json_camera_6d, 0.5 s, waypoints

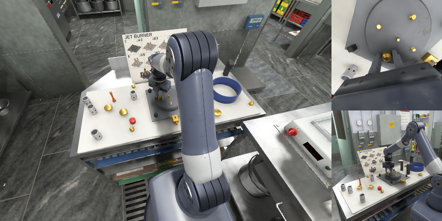R -32 -81 793, -1 61 79, 88 38 -28, 33. Base. Head -14 52. Camera 647, 0 -61 -79
{"arm": {"position": [-0.032, -0.081, 0.793], "rotation": [0.471, -0.694, 0.545, 0.882, 0.375, -0.284], "gripper": 0.033}, "base": [0.000, 0.000, 0.000], "head": [-0.244, 0.909]}

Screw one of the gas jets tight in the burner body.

{"arm": {"position": [-0.033, -0.080, 0.793], "rotation": [-0.568, -0.653, 0.501, 0.823, -0.444, 0.353], "gripper": 0.033}, "base": [0.000, 0.000, 0.000], "head": [-0.243, 0.908]}
